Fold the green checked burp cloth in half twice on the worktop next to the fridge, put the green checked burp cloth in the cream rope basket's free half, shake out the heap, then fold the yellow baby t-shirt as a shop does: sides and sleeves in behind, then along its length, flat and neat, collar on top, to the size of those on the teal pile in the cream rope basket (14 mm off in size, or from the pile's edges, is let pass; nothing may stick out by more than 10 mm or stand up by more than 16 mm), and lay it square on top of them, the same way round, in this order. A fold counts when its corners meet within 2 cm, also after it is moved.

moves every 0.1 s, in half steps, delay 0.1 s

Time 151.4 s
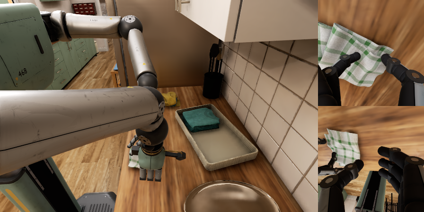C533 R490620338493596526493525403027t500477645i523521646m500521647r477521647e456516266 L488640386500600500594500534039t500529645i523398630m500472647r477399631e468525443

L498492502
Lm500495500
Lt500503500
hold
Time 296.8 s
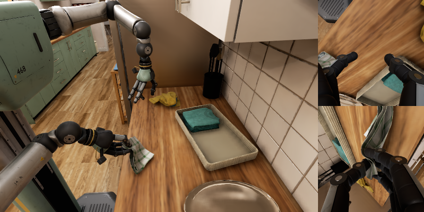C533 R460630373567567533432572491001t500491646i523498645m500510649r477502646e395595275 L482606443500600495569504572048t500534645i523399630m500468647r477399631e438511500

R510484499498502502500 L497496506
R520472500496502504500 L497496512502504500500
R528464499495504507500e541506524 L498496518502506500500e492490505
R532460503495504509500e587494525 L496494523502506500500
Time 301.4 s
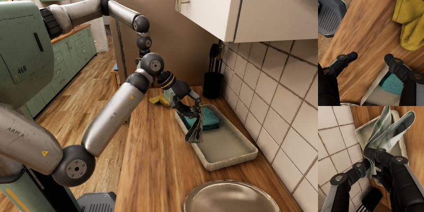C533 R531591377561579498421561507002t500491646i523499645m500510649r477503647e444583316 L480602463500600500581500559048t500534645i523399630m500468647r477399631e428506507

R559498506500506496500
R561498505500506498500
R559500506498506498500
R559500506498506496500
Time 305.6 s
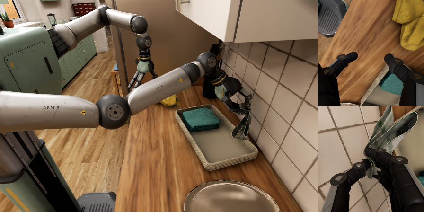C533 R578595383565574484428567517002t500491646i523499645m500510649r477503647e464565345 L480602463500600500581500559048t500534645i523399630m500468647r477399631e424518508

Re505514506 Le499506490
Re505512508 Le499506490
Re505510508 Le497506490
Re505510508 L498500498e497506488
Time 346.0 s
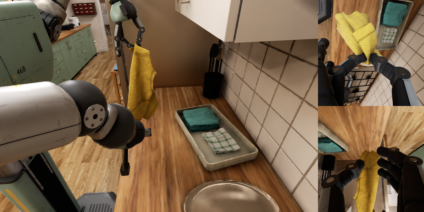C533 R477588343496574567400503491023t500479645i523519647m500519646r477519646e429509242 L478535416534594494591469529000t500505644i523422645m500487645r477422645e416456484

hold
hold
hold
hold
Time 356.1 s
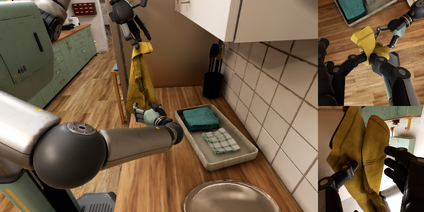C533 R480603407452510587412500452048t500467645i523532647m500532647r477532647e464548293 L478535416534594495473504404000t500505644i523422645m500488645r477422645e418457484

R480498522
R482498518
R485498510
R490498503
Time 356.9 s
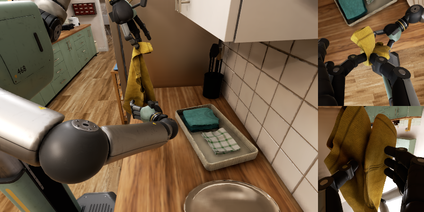C533 R476604412452511587412500452048t500467645i523532647m500532647r477532647e465548295 L478535416534594495473504404000t500505644i523422645m500488645r477422645e418457484

R498498500
hold
hold
hold
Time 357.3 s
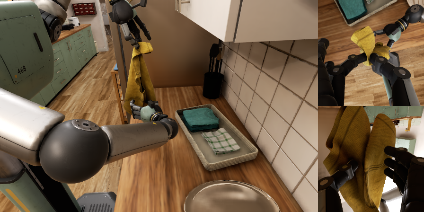C533 R476604412452511587412500452048t500467645i523532647m500532647r477532647e465548295 L478535416534594495473504404000t500505644i523422645m500488645r477422645e418457484

hold
hold
hold
hold
hold
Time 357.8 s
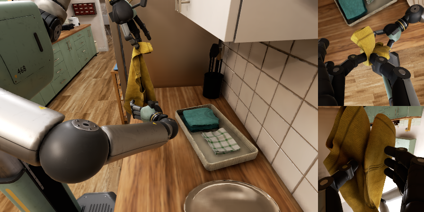C533 R476604412452511587412500452048t500467645i523532647m500532647r477532647e465548295 L478535416534594495473504404000t500505644i523422645m500488645r477422645e418457484

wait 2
R496498500t500503500i500497500m500497500r500497500
R494498503t500505500i500495500m500495500r500495500
R494500505t500505500i500495500m500495500r500495500
R495500507t500505500i500495500m500495500r500495500
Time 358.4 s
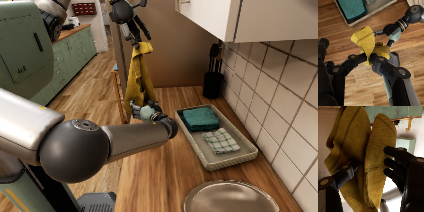C533 R476604412452511587412500452044t500469645i523530647m500530647r477530647e465548295 L478535416534594495473504404000t500505644i523422645m500488645r477422645e418457484

R494498505t500505500i500495500m500495500r500495500
R494498505t500505500i500495500m500495500r500495500
Rt500505500i500495500m500495500r500495500
Rt500505500i500495500m500495500r500495500
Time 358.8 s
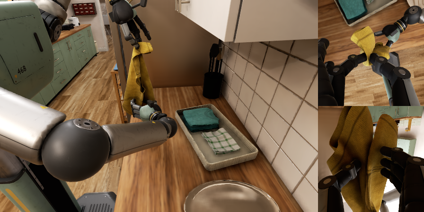C533 R475604414452511587412500452033t500474645i523524647m500524647r477524647e465549296 L478535416534594495473504404000t500505644i523422645m500488645r477422645e418457484

Rt500505500i500495500m500495500r500495500
Rt500505500i500495500m500495500r500495500
Rt500505500i500495500m500495500r500495500
Rt500505500i500495500m500495500r500495500
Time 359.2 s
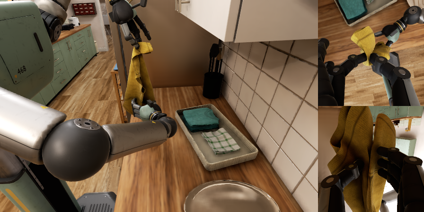C533 R475604414452511587412500452022t500479645i523518647m500519647r477518647e465549296 L478535416534594495473504404000t500505644i523422645m500488645r477422645e418457484

Rt500505500i500494500m500495500r500495500
Rt500505500i500494500m500495500r500495500
Rt500505500i500494500m500495500r500495500
Rt500505500i500494500m500495500r500495500
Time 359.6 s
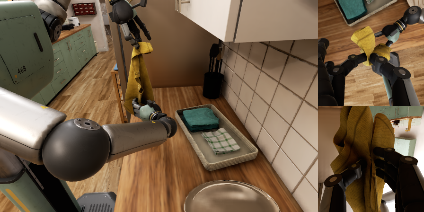C533 R475604414452511587412500452011t500485645i523512647m500513647r477513647e465549296 L478535416534594495473504404000t500505644i523422645m500488645r477422645e418457484

Rt500505500i500494500m500494500r500495500
Rt500505500i500494500m500494500r500494500
Rt500505500i500494500m500494500r500494500
Rt500506499i500494499m500493499r500494499
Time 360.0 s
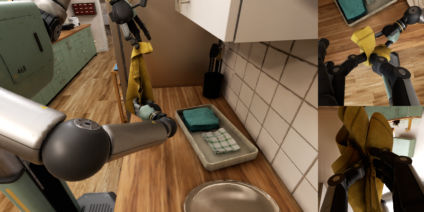C533 R475604414452511587412500452003t500488646i523506647m500508648r477507647e465549296 L478535416534594495473504404000t500505644i523422645m500488645r477422645e418457484

Rt500503498i500498499m500496498r500498499
Rt500509496i500496498m500493497r500496498
Rt500514494i500494498m500490496r500495498
Rt500517492i500493497m500488495r500493497
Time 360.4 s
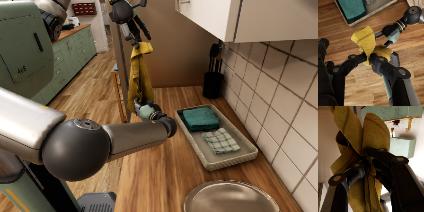C533 R475604414452511587412500452002t500489646i523502647m500508648r477504646e465549296 L478535416534594495473504404000t500505644i523422645m500488645r477422645e418457484

hold
hold
Rt500515493
hold
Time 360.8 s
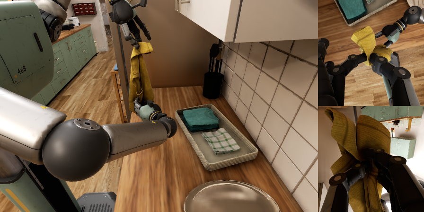C533 R475604414452511587412500452002t500490645i523496644m500509649r477501645e465549296 L478535416534594495473504404000t500505644i523422645m500488645r477422645e418457484

hold
hold
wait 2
R497498492 L498498498500498500500
R500496484498502498500 L498500498498494500500
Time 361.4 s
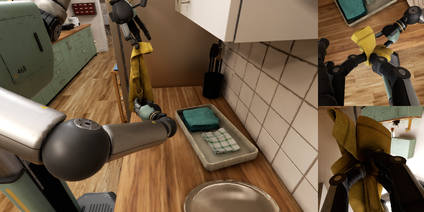C533 R475604414452511587412500452002t500491645i523496644m500510649r477500645e465549296 L478535416534594495473504404000t500505644i523422645m500488645r477422645e418457484

R503494474496504498500 L496500496496488500500e499498494
R504492465494508497500e501474468 L496500496494482501500
R505488453492510497500 L496500496492478501500
R506484445489510495500 L496500496490472501500
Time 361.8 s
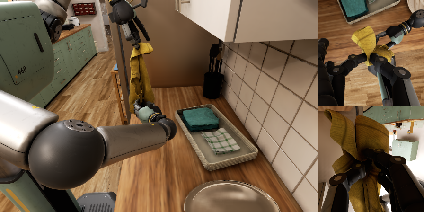C533 R476603408456515589410500456001t500491645i523496644m500510649r477500645e464545291 L478535416534594495484500401000t500505644i523422645m500488645r477422645e417456483

R504484445489510495500 L496502496488470501500
R504482443489512495500 L496502496488468503500
R500480446487512493500 L494502499488468503500
R498478448483512492500 L494502497488468501500
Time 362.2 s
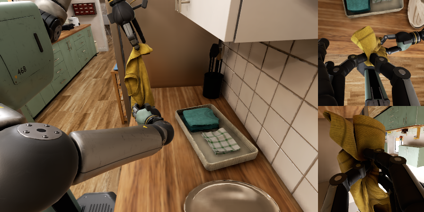C533 R478599396465524591407500464001t500491645i523496644m500510649r477499645e462537278 L478536415533594494507491401000t500505644i523422645m500488645r477422645e418457484

R497476450481512492500 L496502498488468501500
R495476452481510492500 L496502498488468501500
R497474456481510492500 L496502498488470501500e504502500
R498474460481510492500 L496502498488472503500
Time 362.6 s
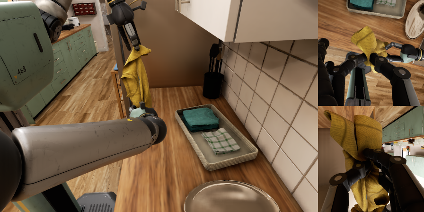C533 R478595385474538589404501472001t500491645i523496644m500510649r477499645e457525267 L477537414533594493530482406000t500505644i523422645m500488645r477422645e419459485

R497478468483510494500 L496502500490476503500
R497482476487508495500 L496502500492482501500
R497488486492504497500e493476493 L496500500496488500500
R497492492 L496498500498492500500
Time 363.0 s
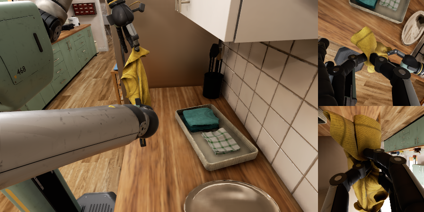C533 R478591378482548586402502478001t500491645i523496644m500510649r477499645e451517260 L477538414533594492545477414000t500505644i523422645m500488645r477422645e419459486

R500496496498500498500 L498498500
R498498498
hold
hold
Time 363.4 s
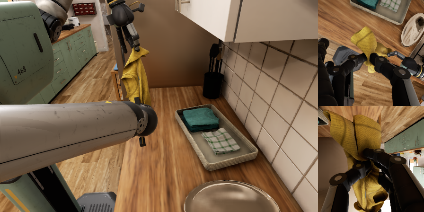C533 R478590377483550585402503479001t500491645i523496644m500510649r477499645e451514260 L477537414533594492547477415000t500505644i523422645m500488645r477422645e420459486

hold
R498498500
hold
hold
hold
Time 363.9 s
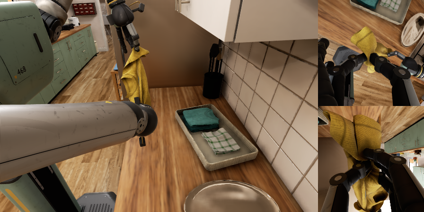C533 R478590377483550585402503479001t500491645i523496644m500510649r477499645e451514260 L477537414533594492547477415000t500505644i523422645m500488645r477422645e420459486

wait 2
R496498496498502500500 L494504499498496500500
R493498491494502499500 L492512499496492502500
R490498483490502497500 L490522499496486502500
R489500477488504497500 L488530497494482505500
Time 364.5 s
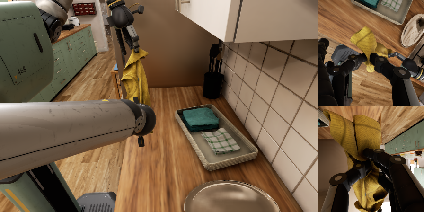C533 R477590376484553584402503479001t500491645i523496644m500510649r477499645e450514259 L476539414532594492551476417000t500505644i523422645m500488645r477422645e420460486

R487502469484504498500 L485540496493476507500
R486506465479506496500e482490484 L485548496491470507500e525512493
R488506463475506495500e484490486 L487556495491468507500e527514493
R488510463473506495500e491480493 L485560496489466507500e534522494
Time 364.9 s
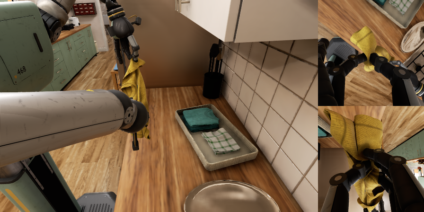C533 R475592369488564576402503483001t500491645i523496644m500510649r477499644e447510256 L474549413529595493567474430000t500505644i523422645m500488645r477422645e424462485

R490512467475506495500 L488560497489466507500e534526496
R491514471475504495500 L490562499489466509500
R493514475473506495500 L492564499489466509500
R495516476473506495500 L494564499489466509500
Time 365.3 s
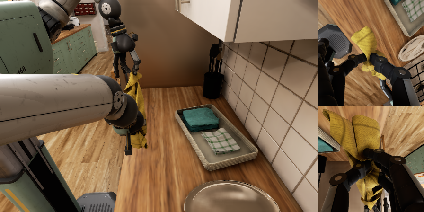C533 R474595361494577564401503486001t500492645i523496644m500510649r477499644e445506254 L472563412525597491584474452000t500505644i523422645m500488645r477422645e431467484

R496520478475506497500 L496566498491468507500
R498522480478504498500 L498566496493470507500e539534486
R500526482480504498500 L500568496495472509500e540534482
R504530483482504498500 L504570498497474508500e540540484
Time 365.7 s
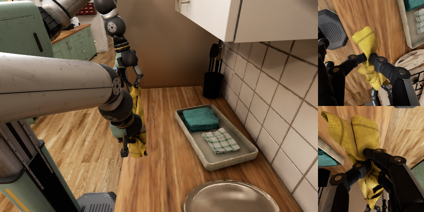C533 R474599356498587549401503489001t500492645i523496644m500510649r477499644e447502258 L472578412521597491594477475000t500505644i523422645m500488645r477422645e439475483

R506536485482504498500e525516523 L504576498497476508500e542548483
R508540485482504498500 L508576497497476506500e540550484
R511542489482504498500 L510574499497476506500e536550484
R511544489482504498500 L510574499497476506500e533552486
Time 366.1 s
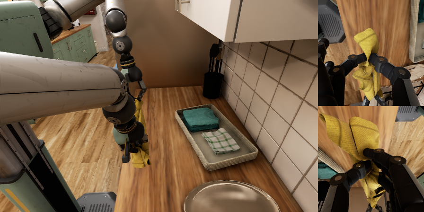C533 R476608352500593537400503492001t500492645i523496644m500510649r477499644e452504263 L474594411516598492598483494000t500505644i523422645m500488645r477422645e448484479

R511544493482504498500 L512570499497476506500e529552489
R513542495482504498500 L514564498495476507500e524562495
R516540498484504498500 L514560500497478506500e520568500
R518540502486504498500e526530537 L516554502499484506500e516560500
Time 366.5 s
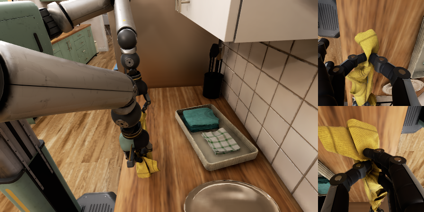C533 R479618351502597524400503494001t500492645i523496644m500510649r477499644e459505272 L478610411512599491599489512000t500505644i523422645m500488645r477422645e454496477

R524538501488504499500e521542530 L522550502498488504500e517548486
R530536501492502501500 L530548499500492502500
R536536500494502499500 L536546498500494502500
R542536501494502499500 L542544499500494502500
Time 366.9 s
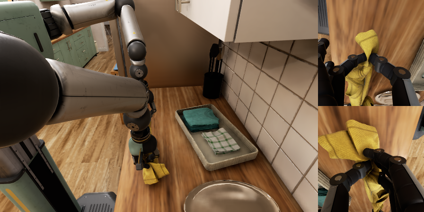C533 R484626351502599517400503496001t500492645i523496644m500510649r477499644e464512279 L483620411510599492598492520000t500505644i523422645m500488645r477422645e458507475

R549536503492502499500 L548542501500494502500
R553534504492502499500 L553540502500494502500e514550476
R553532502494502501500 L553534502500494502500e512546479
R553530502494502501500 L550530501500494502500
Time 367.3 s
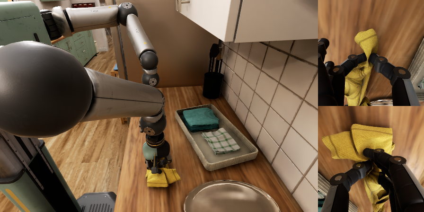C533 R495634351502599511400503497001t500492645i523496644m500510649r477499644e468517288 L494630411508599493597494524000t500505644i523422645m500488645r477422645e461515470

R544526501494502499500 L546522499500496502500
R534520500 L536516500
R522512502498500498500 L522508500500498500500
R514506500 L514504498
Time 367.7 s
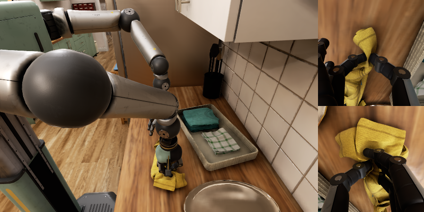C533 R506640351502600507400502498001t500492645i523496644m500510649r477499644e470521296 L505636411506600493596497527000t500505644i523422645m500488645r477422645e463521465

L506502499
R500498500
hold
hold
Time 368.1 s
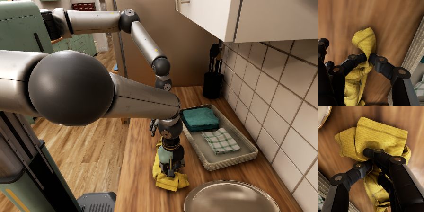C533 R507641351502600507400503498001t500492645i523496644m500510649r477499644e471522298 L506636411506600493596496528000t500505644i523422645m500488645r477422645e463522464

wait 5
Rt500510495i500502500m500490495r500501500
Rt500498498i500514502m500500497r500512502
Rt500486500i500520502m500511498r500521502
Rt500482500i500524502m500514498r500518501
Rt500482501i500519502m500514500r500517501
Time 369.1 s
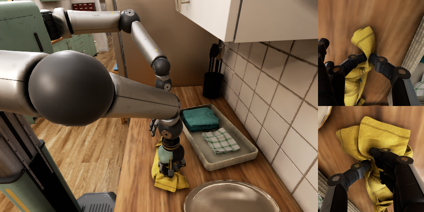C533 R507641351502600507400503498011t500487644i523509646m500514647r477511646e471522298 L506636411506600493596496528000t500505644i523422645m500488645r477422645e463522464

Rt500490500i500512500m500508500
Ri500506500m500503500
Rt500499500i500502500
hold
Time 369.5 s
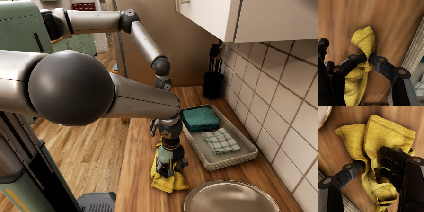C533 R507641351502600507400503498034t500474645i523524647m500525646r477524647e471522298 L506636411506600493596496528000t500505644i523422645m500488645r477422645e463522464

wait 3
R498496500
R498492498
R498486498
R498480496
R497474494
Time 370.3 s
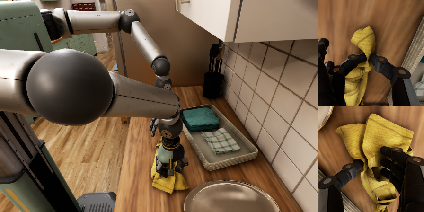C533 R507640351502600507400503498034t500474645i523524647m500525646r477524647e470521297 L506636411506600493596496528000t500505644i523422645m500488645r477422645e463522464

R497468492
R497466490
R499466490
R497472492
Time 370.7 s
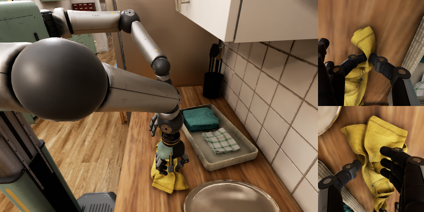C533 R507634350503600507400503498034t500474645i523524647m500525646r477524647e470517295 L506636411506600493596496528000t500505644i523422645m500488645r477422645e463522464

R497476494
R498484496
R498492498
hold
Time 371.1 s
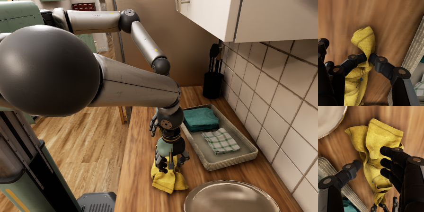C533 R507629348503600507400503498034t500474645i523524647m500525646r477524647e469514293 L506636411506600493596496528000t500505644i523422645m500488645r477422645e463522464

hold
hold
Rt500497501i500505501m500503501r500505501
Rt500484505i500522503m500516504r500522503
Rt500470505i500553497m500533504r500553497
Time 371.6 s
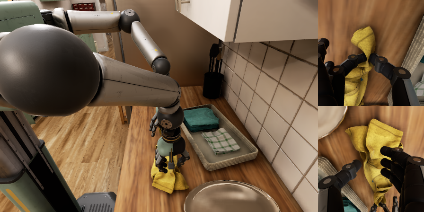C533 R507629348502600507400503498036t500473645i523527647m500526647r477527647e469514293 L506636411506600493596496528000t500505644i523422645m500488645r477422645e463522464

Rt500458500i500565487m500542499r500565487
Rt500462496i500549485m500535496r500549485
Rt500475495i500527487r500526487
Rt500486496i500513491r500513491
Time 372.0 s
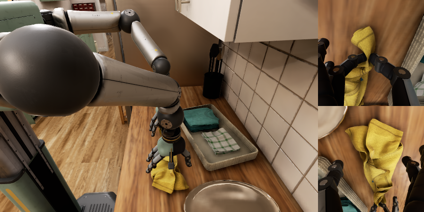C533 R507629348502600507400503498110t500437649i523587641m500565649r477587641e469514293 L506636411506600493596496528000t500505644i523422645m500488645r477422645e463522464

Ri500510492r500510492
Rt500497499
Rr500504496
hold
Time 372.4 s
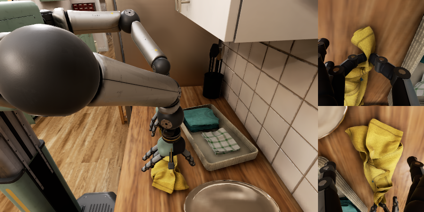C533 R507629348502600507400503498127t500424645i523602630m500574647r477601630e469514293 L506636411506600493596496528000t500505644i523422645m500488645r477422645e463522464

hold
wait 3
R496498498500502500500t500502500m500498500
Rt500506500m500494500
R496500498498504500500t500509500m500491500
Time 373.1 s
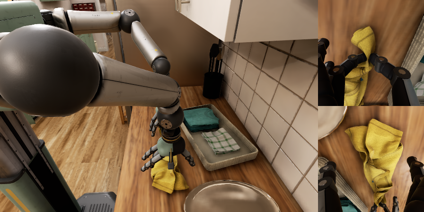C533 R507629348502600507400503499127t500425645i523603629m500573647r477602629e469514292 L506636411506600493596496528000t500505644i523422645m500488645r477422645e463522464

R496500496498504500500t500510500m500490500
R495500494500506500500t500510499m500490499
R495502494500508500500t500508499m500490499
R493504495498508502500t500507499m500489500
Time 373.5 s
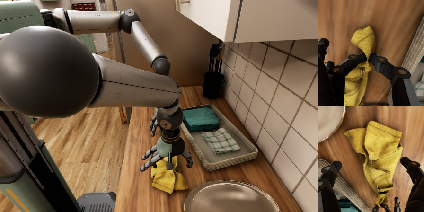C533 R507629347502600506400502503105t500437645i523603629m500560647r477602629e469514292 L506636411506600493596496528000t500505644i523422645m500488645r477422645e463522464

R493504495498508502500t500506499m500489500
R493504495498508500500t500506500m500489501e502500504
R493504495498510500500t500507500m500488500
R494504497498510500500t500508500m500488500
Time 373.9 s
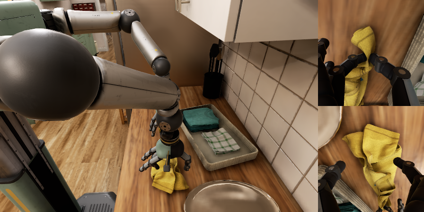C533 R506630346502600505400501509086t500444645i523603629m500547647r477602629e469515292 L506636411506600493596496528000t500505644i523422645m500488645r477422645e463522464

R493506495500508500500t500509500m500488500
R493504495500508500500t500509500m500489500
R495506494498508502500t500509500m500489500
R496506496498508502500t500509500m500495500
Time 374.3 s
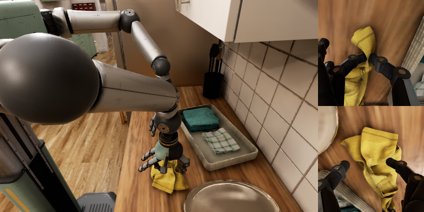C533 R505632345502600504401501516064t500452645i523603629m500534647r477602629e469516291 L506636411506600493596496528000t500505644i523422645m500488645r477422645e464522464

R494506499498508500500t500509500m500495500
R494506497500508500500t500510500m500496500
R494508497500508500500t500511500
R496508496498506500500t500512500
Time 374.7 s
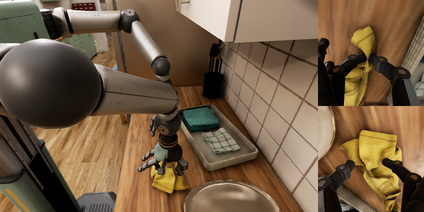C533 R504633344501600503402500522048t500462645i523603629m500527647r477602629e469517292 L506636411506600493596496528000t500505644i523422645m500488645r477422645e464522464

R496510496498506500500t500503499i500499501m500493498r500500501
R494510497498504500500t500501500i500501500m500499500
R494512499498504500500t500502500m500501500
R494512499498504500500t500503500i500499500m500499500
